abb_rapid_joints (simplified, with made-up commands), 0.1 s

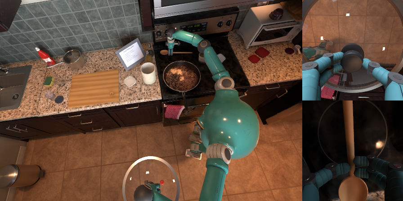R joints 108 83 -104 45 -64 86 59, 524 -606 46, -1 1 -100, -23 97 1, 5, tips 0 -13 129, 12 9 130, -12 9 130. L joints 150 108 -104 90 -72 116 35, 377 499 243, -1 -1 -100, 93 37 -1, 33, tips 0 26 145, 12 -24 146, -12 -25 146. Torso joints 437. Base. Camera 325 397 1124, 19 -39 -90, -95 -29 -8
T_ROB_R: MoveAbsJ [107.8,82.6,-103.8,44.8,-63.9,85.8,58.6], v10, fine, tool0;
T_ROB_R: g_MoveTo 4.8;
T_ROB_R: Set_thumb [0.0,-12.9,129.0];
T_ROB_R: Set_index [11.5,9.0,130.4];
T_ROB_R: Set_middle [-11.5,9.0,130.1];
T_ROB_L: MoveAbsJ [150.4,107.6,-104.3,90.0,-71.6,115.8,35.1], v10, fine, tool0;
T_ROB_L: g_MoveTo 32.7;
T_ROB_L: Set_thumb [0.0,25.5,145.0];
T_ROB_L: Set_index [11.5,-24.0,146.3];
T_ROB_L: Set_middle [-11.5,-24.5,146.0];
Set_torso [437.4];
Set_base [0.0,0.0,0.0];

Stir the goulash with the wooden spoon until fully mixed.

T_ROB_R: MoveAbsJ [113.7,85.0,-102.7,47.9,-66.9,90.3,57.6], v300, fine, tool0;
T_ROB_R: g_MoveTo 0.0;
T_ROB_R: Set_thumb [0.0,4.3,116.8];
T_ROB_R: Set_index [11.5,-5.7,121.5];
T_ROB_R: Set_middle [-11.5,-5.2,120.9];
T_ROB_L: MoveAbsJ [150.6,107.5,-104.1,89.9,-71.5,116.2,35.2], v20, fine, tool0;
T_ROB_L: g_MoveTo 17.9;
T_ROB_L: Set_thumb [0.0,-3.9,132.8];
T_ROB_L: Set_index [11.5,-0.4,137.3];
T_ROB_L: Set_middle [-11.5,1.0,135.4];
Set_base [0.1,0.2,0.0];
